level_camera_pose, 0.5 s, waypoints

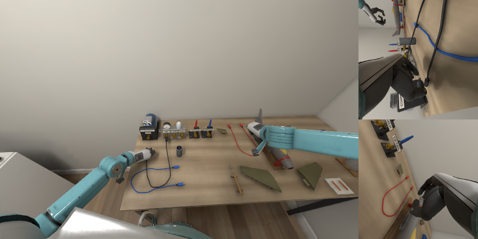R 376 478 366, 44 88 16, -22 -7 97, 8, tips 18 31 106, 18 64 107, 6 43 74. L -191 609 365, -12 69 71, -97 5 -22, 9, tips 17 -30 106, 18 -64 108, 7 -44 74. Base. Head 12 44. Camera 640, 0 70 72, 100 0 0
R594619342544588516478493597008t500500500i500500500m500500500 L452652341488569571403505478009t500500500i500500500m500500500 B500500500 E500500

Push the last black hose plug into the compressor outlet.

R602624339548586516478494597008t501499500i499500500
